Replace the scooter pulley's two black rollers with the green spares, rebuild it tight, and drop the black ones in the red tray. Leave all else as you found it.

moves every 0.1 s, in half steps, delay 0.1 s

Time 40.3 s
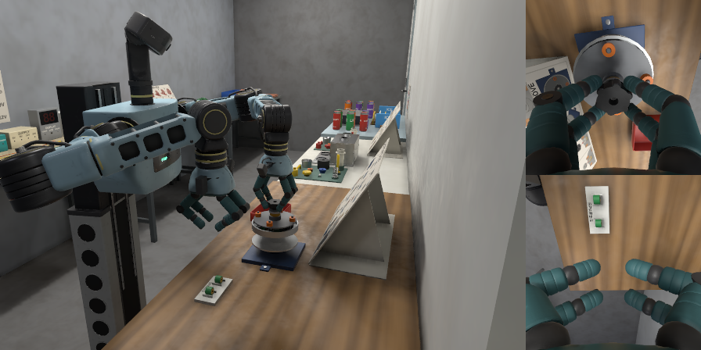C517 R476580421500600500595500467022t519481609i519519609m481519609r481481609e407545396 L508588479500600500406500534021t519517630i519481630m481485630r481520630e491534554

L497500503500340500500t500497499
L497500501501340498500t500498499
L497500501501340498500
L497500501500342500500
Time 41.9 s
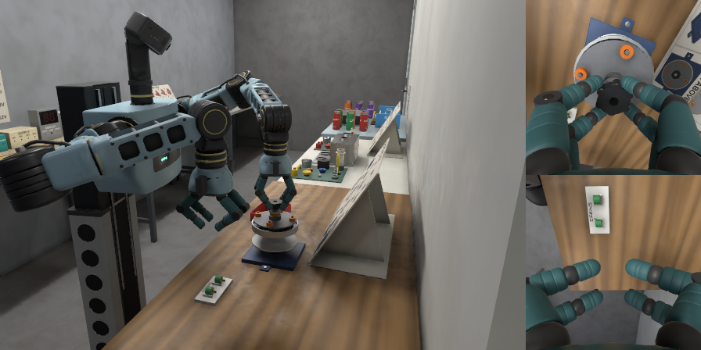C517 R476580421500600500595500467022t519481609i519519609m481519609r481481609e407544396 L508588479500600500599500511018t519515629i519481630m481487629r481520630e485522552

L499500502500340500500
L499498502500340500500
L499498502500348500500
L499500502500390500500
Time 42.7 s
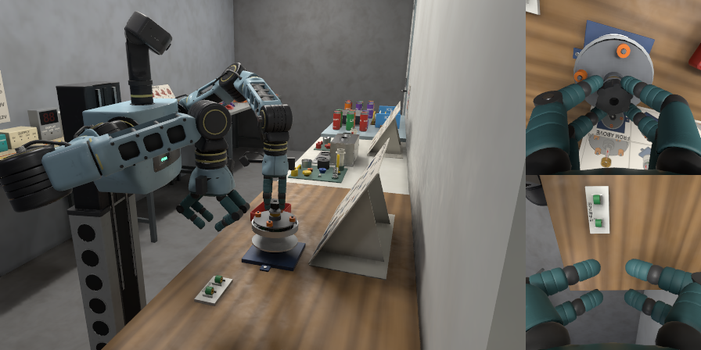C517 R476580421500600500595500467022t519481609i519519609m481519609r481481609e407544396 L508588479500600500508500600018t519515629i519481630m481487629r481520630e481516549

hold
Lt500499500i500505499m500503499r500494499
L498500504500502500500t500501500i500501500m500501500r500501500
L498500504500504500500t500502500i500498500m500498500r500502500
L498500504500512500500t500504500i500496500m500496500r500504500
L498500504500550500500t500507501i500494500m500490500r500506500
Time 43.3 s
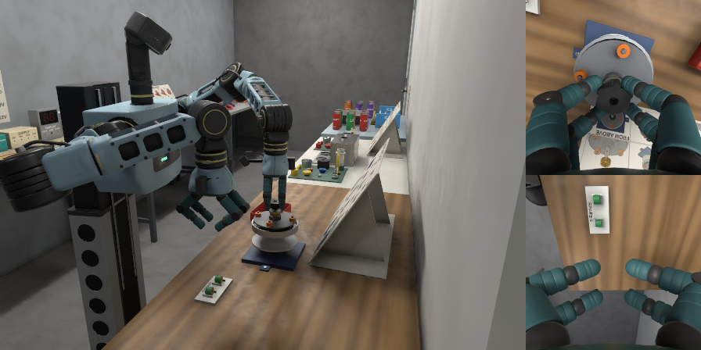C517 R476580421500600500595500467022t519481609i519519609m481519609r481481609e407544396 L508588479500600500509500600020t519516629i519480631m481486630r481521631e481516549

L499500502500594500500t500509501i500493500m500488501r500507500
L499502502499628502500t500510502i500495500m500487501r500502500
L497502501499644502500t500506501i500499500m500490501
L499502502498648499500t500501501m500497501
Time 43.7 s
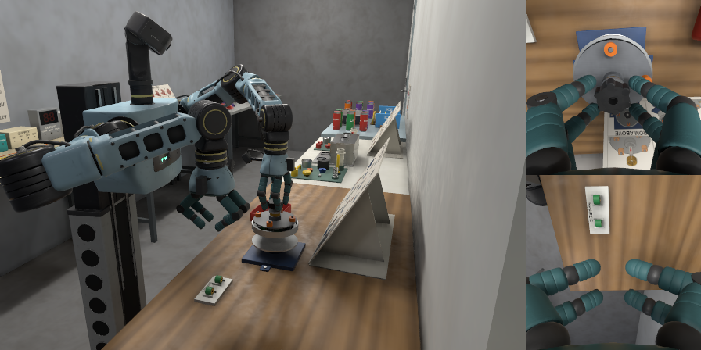C517 R476580421500600500595500467022t519481609i519519609m481519609r481481609e407544396 L508588479500600500548500588036t519526630i519473631m481475630r481527631e483518550

L497500501498650499500m500501500
L499502502498650499500m500503500e510516507
L498500504500650500500
L499502502500650500500
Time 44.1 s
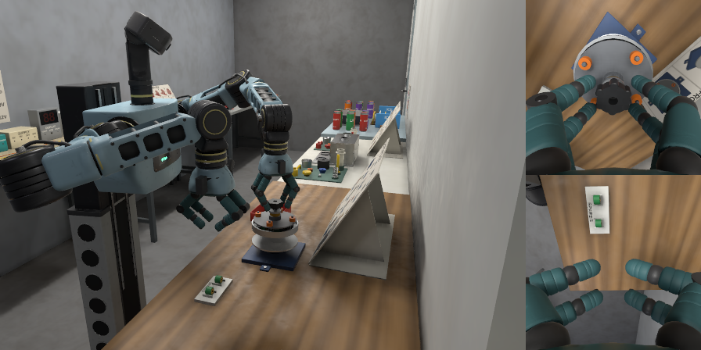C517 R476580421500600500595500467022t519481609i519519609m481519609r481481609e407545396 L508588479500600500597500523037t519527631i519473631m481472631r481526631e486522552

L497500501500650500500
L497502501500650500500
L497502503498650499500
L498502504498650499500
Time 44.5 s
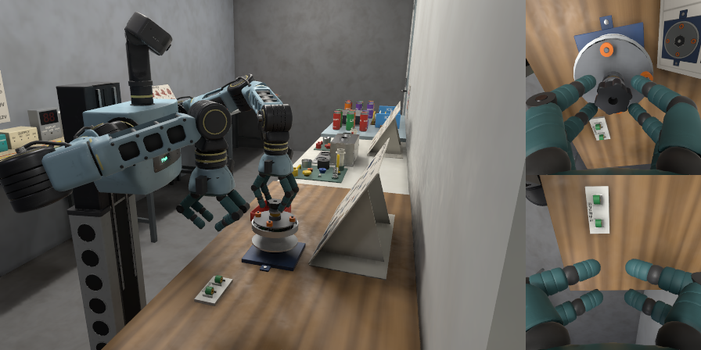C517 R476580421500600500595500467022t519481609i519519609m481519609r481481609e407545396 L508588479500600500582501442037t519527631i519474631m481473631r481526631e487525552

L498500504498650499500
L499500502500650500500
L499500502500650500500
L499502502500650500500
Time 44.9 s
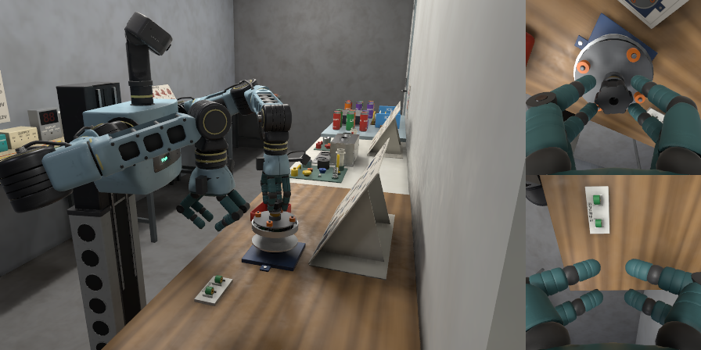C517 R476580421500600500595500467022t519481609i519519609m481519609r481481609e407545396 L508588480500600500511500401037t519527631i519474631m481473631r481526631e489528553

L497502501498650499500
L499502502498650499500e504508502
L497502503500642500500
L499500502500602500500
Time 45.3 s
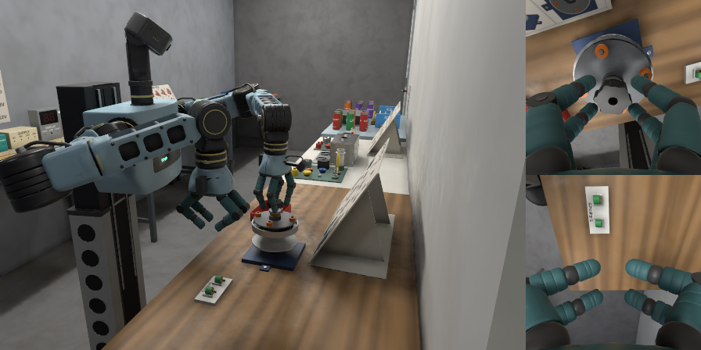C517 R476580421500600500595500467022t519481609i519519609m481519609r481481609e407545396 L508588479500600500432500426037t519527631i519474631m481473631r481526631e490531554

L499500502500558500500
L499500502
hold
hold
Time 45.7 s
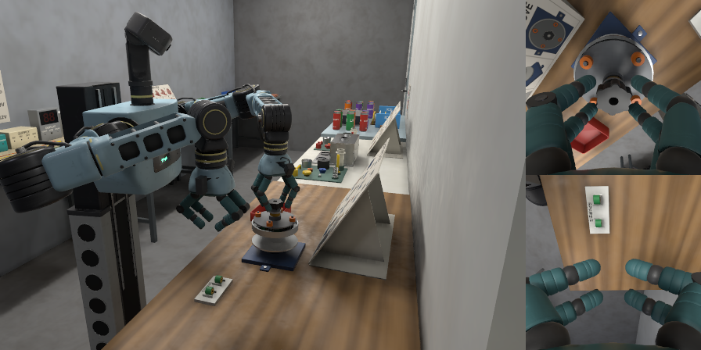C517 R476580421500600500595500467022t519481609i519519609m481519609r481481609e407545396 L508588479500600500407500463037t519527631i519474631m481473631r481526631e490532554

hold
L497502501500498500500t500495500i500504501m500504501r500496501
L499502502500496500500
Lt500495500i500505500m500505500r500496500
L498502504500488500500t500495500i500506500m500506500r500495500
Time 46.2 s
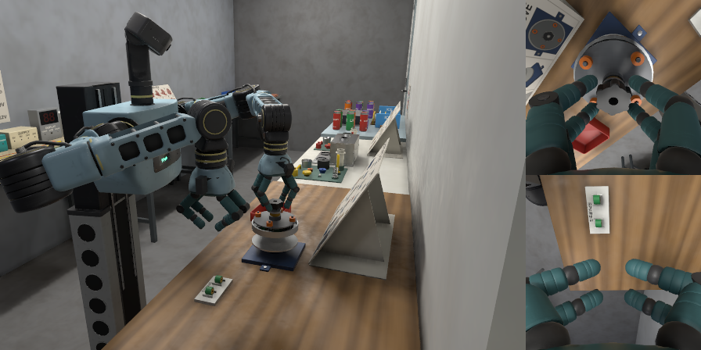C517 R476580421500600500595500467022t519481609i519519609m481519609r481481609e407545396 L508588479500600500407500463031t519523631i519476631m481476631r481524631e490532554

L497500503500450500500t500498499i500503499m500503499r500497499
L497500501500406500500t500496499i500507498m500507498r500492498
L497500501500372500500t500494497i500511496m500510496r500488496
L499500502500356500500t500494498i500512496m500511496r500487496
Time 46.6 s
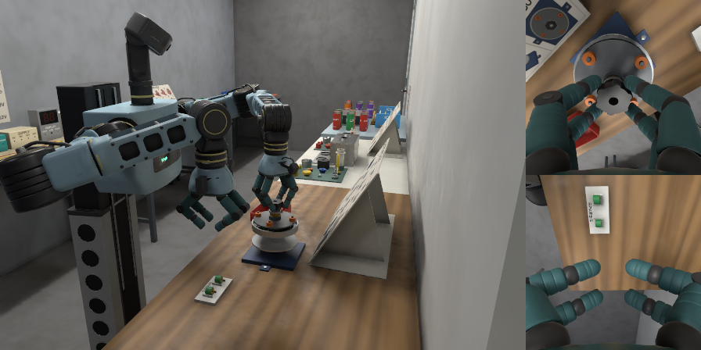C517 R476580421500600500595500467022t519481609i519519609m481519609r481481609e407545396 L508588479500600500418500443023t519519631i519479631m481481631r481521631e490531554

L498500504501350498500i500512496
L499500502501350498500
L499500502501350498500
L499500502500350500500e491476496
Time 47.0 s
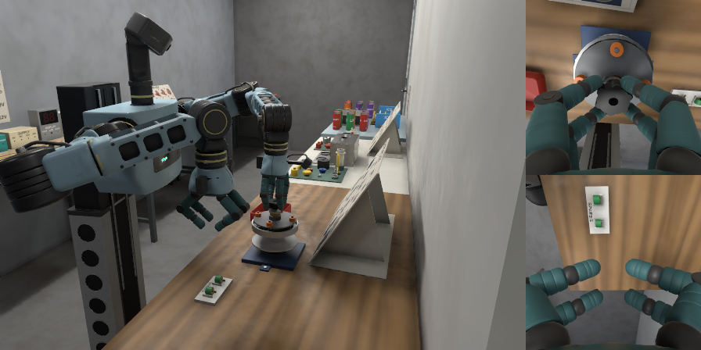C517 R476580421500600500595500467022t519481609i519519609m481519609r481481609e407545396 L508588480500600500485500401018t519515629i519481631m481486629r481520631e489529553

L499500502500350500500
L499500502500350500500
L499500502500350500500i500512496r500488496
L499500502500350500500
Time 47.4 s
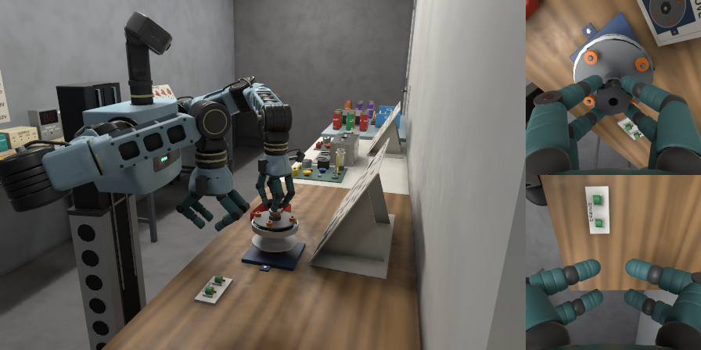C517 R476580421500600500595500467022t519481609i519519609m481519609r481481609e407545396 L508588479500600500564500423018t519515629i519481631m481486629r481520631e488526553

L499500502500348500500
L499500502500348500500m500505498
L499498502500350500500
L497498501502350501500
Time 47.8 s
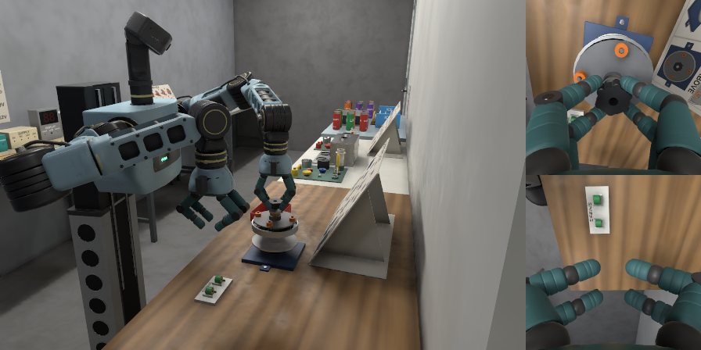C517 R476580421500600500595500467022t519481609i519519609m481519609r481481609e407545396 L508588479500600499600500498018t519515629i519481631m481486629r481520631e486523552

L499496502502350501500
L499494502500350500500
L498494504500350500500e478472490
L498494504500358500500
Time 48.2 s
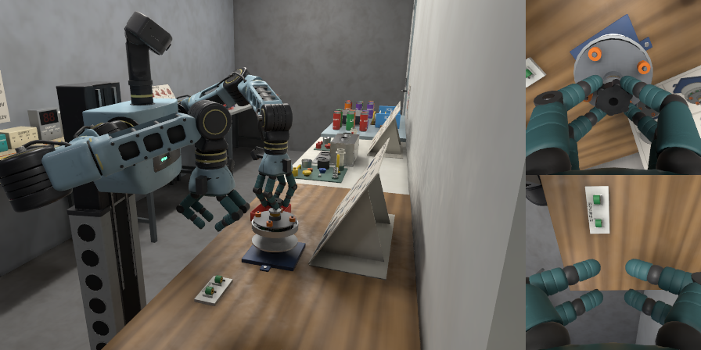C517 R476580421500600500595500467022t519481609i519519609m481519609r481481609e407545396 L508587479500600500568500574018t519515629i519481631m481486629r481520631e484519551

L497494501500396500500
L499496502
hold
hold
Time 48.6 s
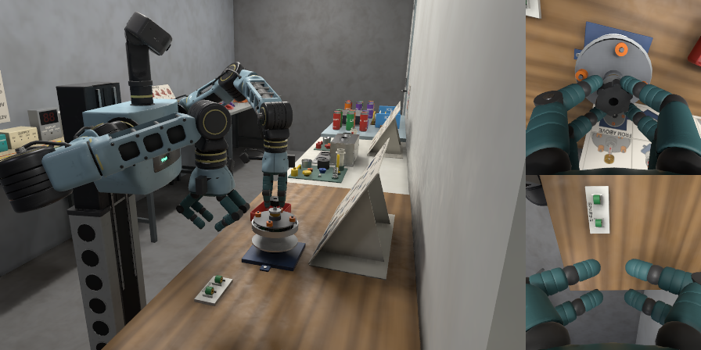C517 R476580421500600500595500467022t519481609i519519609m481519609r481481609e407545396 L508586479500600500510500600018t519515629i519481631m481486629r481520631e481516549

Lt500501500i500508497m500501500r500492497
L497502501500500500500
hold
R509498519 L498490505t500499500i500507498
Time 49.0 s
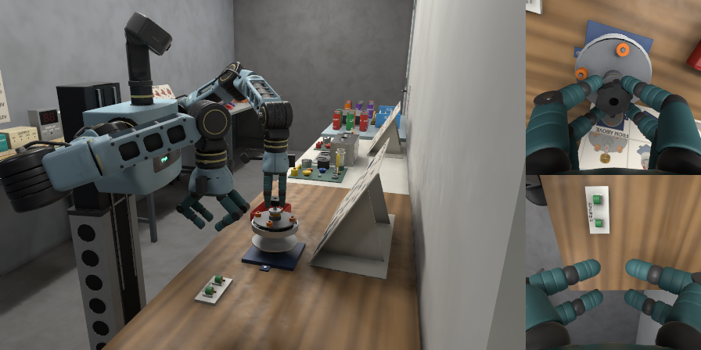C517 R476580421500600500595500467022t519481609i519519609m481519609r481481609e407545396 L508586479500600500508500600019t519516629i519481630m481486629r481520631e481516549

R526494551 L500470511
R546490588 L502456540
R564492622e603426519 L504456585
R575498642 L506466630
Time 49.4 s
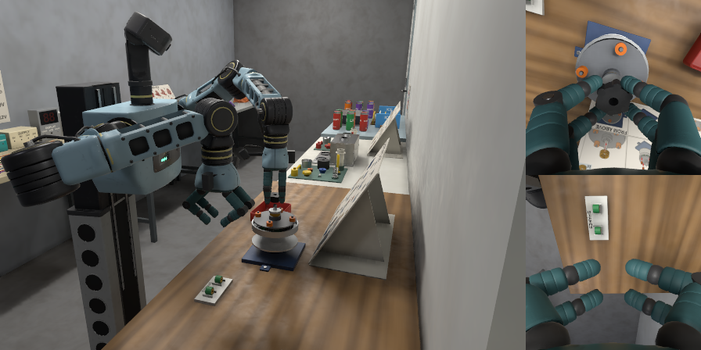C517 R479579427500600500595500467022t519481609i519519609m481519609r481481609e412541396 L508583481500600500508500600018t519515629i519480631m481486629r481520630e480514551

R579502653 L506480658t500499500i500509497m500503499r500490497
R580508656 L507492672t500498500i500510497m500504499r500489497
R581514654e634446577 L506498673t500497499i500512496m500505498r500487496
R581526654e630458591 L506500673
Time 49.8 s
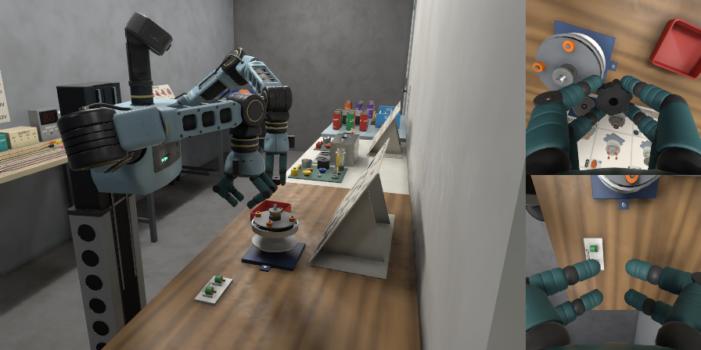C517 R492579450499600499595500467022t519481609i519519609m481519609r481481609e433528403 L510578503501600499508501600018t519515629i519481631m481486629r481520630e481505572

R578540650e625474599 L504502674
R566558628e604496590 L504502674501496503500
R544576589e573514563 L504502673501488503500
R524572550 L505502671502478501500e460550651
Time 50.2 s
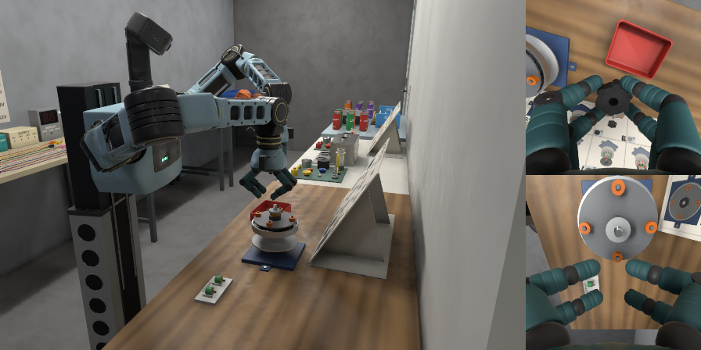C517 R505584473499600499595501467022t519481609i519519609m481519609r481481609e454523418 L511578531501600499507501600017t519514629i519481631m481486629r481520630e477502597

R508550521 L503502670504468502500e462584656
R502524505 L505504671504460502500e459610652
L508506674504452502500e450618633
L508506674504454502500e436614614
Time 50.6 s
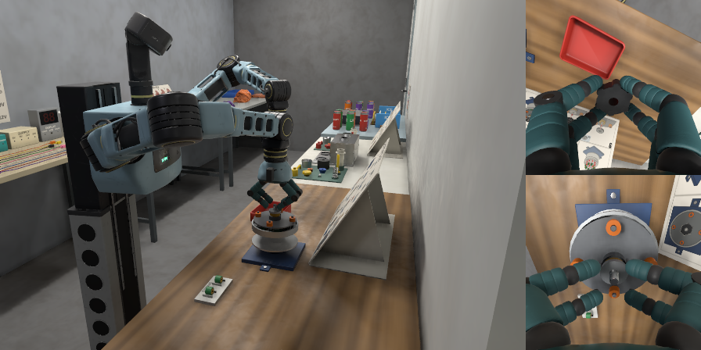C517 R508593480500600500595500467022t519481609i519519609m481519609r481481609e459526423 L513578559500600498492502600017t519514629i519481631m481486629r481520630e470513623

L506506673504462502500e430612594
L505508662504474502500e432594570
L503512641504482500500e439572549
L502512604504488500500e456550531
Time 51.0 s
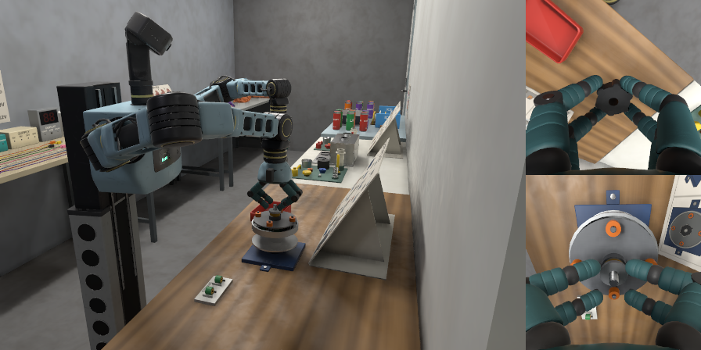C517 R508593480500600500595500467022t519481609i519519609m481519609r481481609e459526422 L514579586500600498471502596017t519514629i519481631m481486629r481520630e459532640

L500508559e476526515
L499504526
hold
Lt500501500i500508498m500501500r500492498
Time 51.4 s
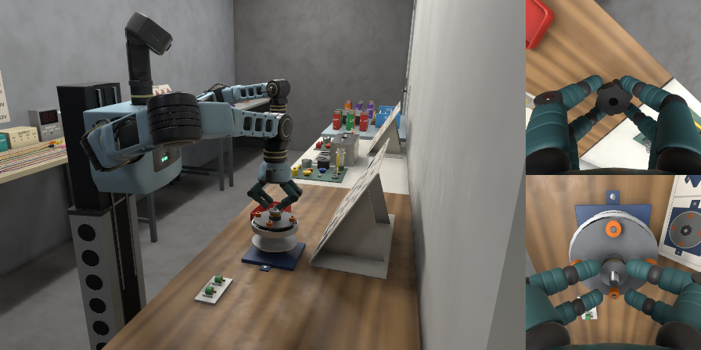C517 R508593480500600500595500467022t519481609i519519609m481519609r481481609e459526422 L515580600500600499466501594017t519514629i519481631m481486629r481520630e453538644

hold
R497502501
R498510499500498500500 Lt500499500m500501500
R498518499
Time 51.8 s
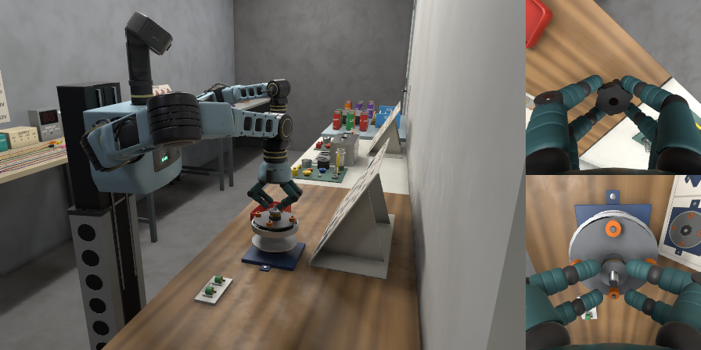C517 R508593480500600500595500467022t519481609i519519609m481519609r481481609e459526422 L515580600500600500466500594019t519516629i519481631m481486629r481520631e453538644

R498526499
R498530499
R498532499
R498530499
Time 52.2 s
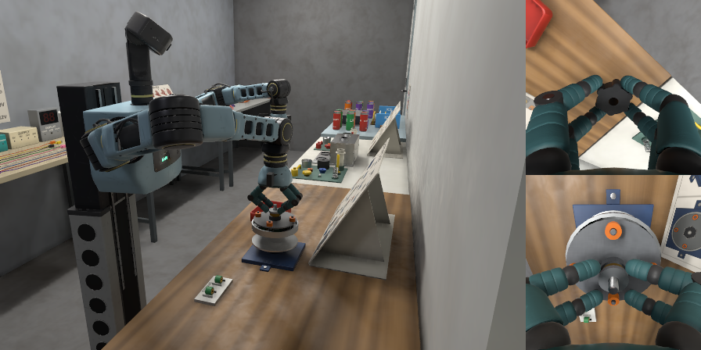C517 R508597480500600500595500468022t519481609i519519609m481519609r481481609e460527422 L515580600500600500466500594018t519515629i519480631m481485629r481520631e454538644

R498526499
R498520499
R497514501
hold
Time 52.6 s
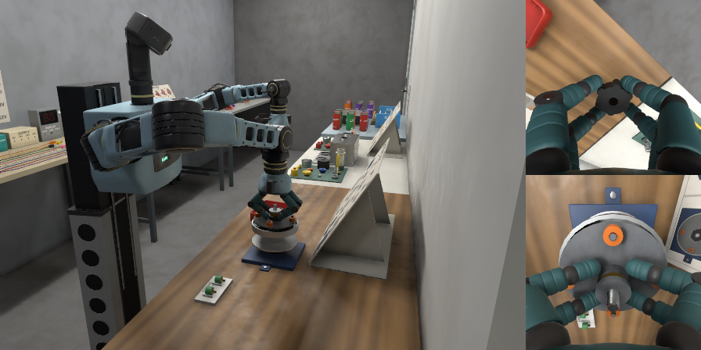C517 R508601480500600500595500468022t519481609i519519609m481519609r481481609e461529422 L515580600500600500466500594018t519515629i519480631m481485629r481520631e454538644

hold
Rt500505500i500495500m500495500r500505500
R498502499
Rt500505500i500495500
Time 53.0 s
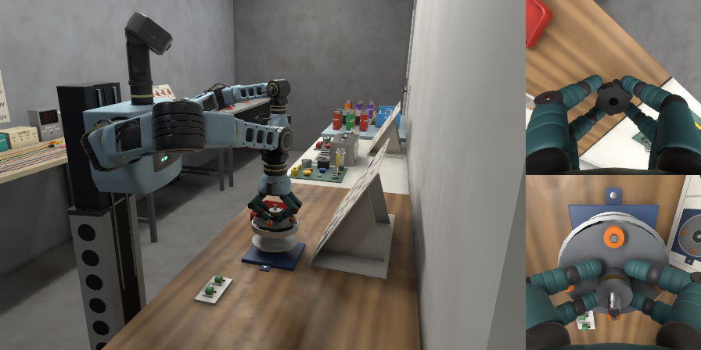C517 R508601480500600500595500468017t519483609i519517609m481517609r481483609e461529422 L515580600500600500466500594018t519515629i519480631m481485629r481520631e454538644

Rt500505500i500495500m500500501r500505500
Rt500505500i500495500m500501500r500499500
Rt500505500i500495500
Rt500500499i500499499m500498499r500502499
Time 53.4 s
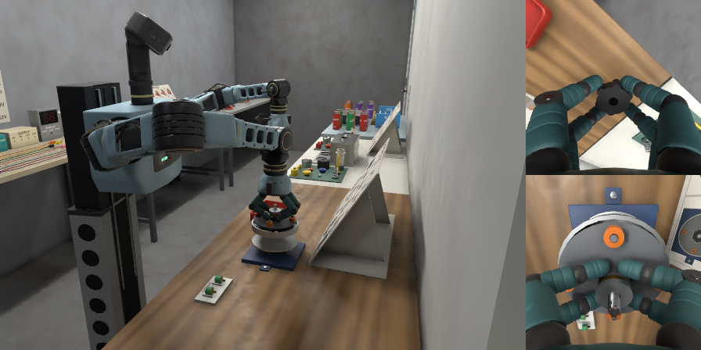C517 R508601480500600500595500468006t519489609i519512609m481516609r481486609e461529422 L515580600500600500466500594018t519515629i519480631m481485629r481520631e454538644

Rt500501498i500497497m500494497r500506497
Rt500501498i500496497m500493497r500507497
R498500499i500496497r500506497
R498496499
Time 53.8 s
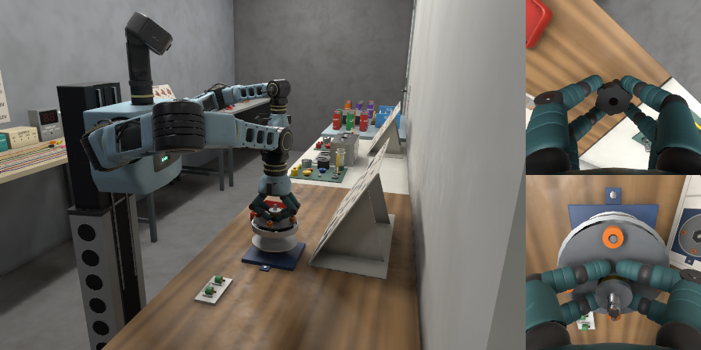C517 R508602480500600500595500468003t519490608i519510608m481514608r481487608e461529422 L515580600500600500466500594018t519515629i519480631m481485629r481520631e454538644

R498486499
R498474499m500496497
R497458501t500502498i500496497m500495496r500506496
R497450501t500503498m500494496r500507495
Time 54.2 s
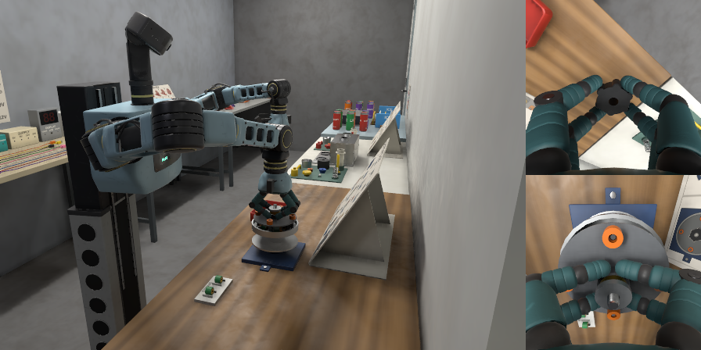C517 R508599480500600500595500468003t519490608i519510608m481513608r481487609e461529422 L515580600500600500466500594018t519515629i519480631m481485629r481520631e454538644

R496444498i500495496
R498446495
R494454473
R490466448
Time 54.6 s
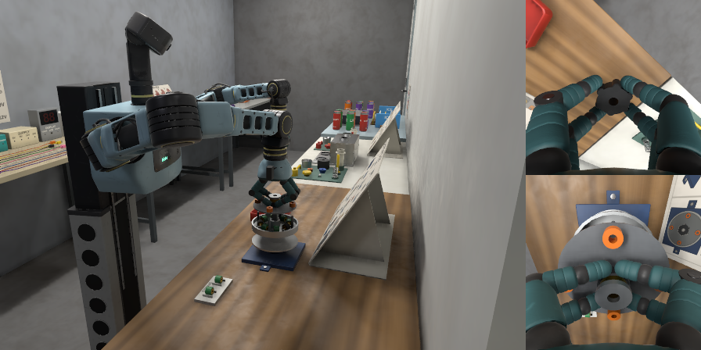C517 R508591479500600500595500468002t519491607i519509607m481513608r481488608e459526422 L515580600500600500466500594018t519515629i519480631m481485629r481520631e453538644

R485478415e449498451
R481488389e435508439
R479496375e426516434 Li501508497m501502499
R479504370e425522438 Li501508497m501502499
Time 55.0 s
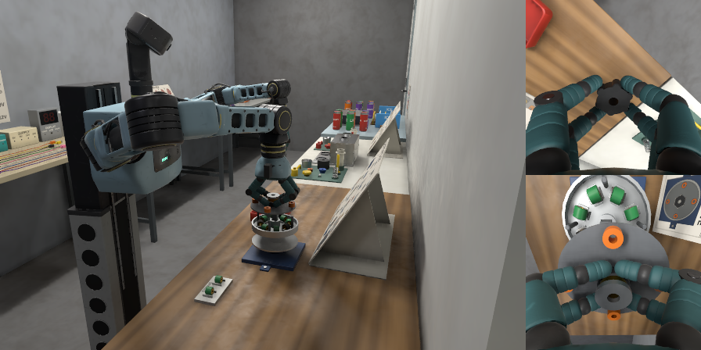C517 R506587466500600500595500468002t519491607i519509607m481513608r481488608e452525415 L515580600500600500466500594018t519515629i519480631m481485629r481520631e453538644

R480510368e428526446 Li501508497m501502499
R480518368
R480526373 Li501507498m501501500r501491497
R479536379 Li501507498m501501500r501491497
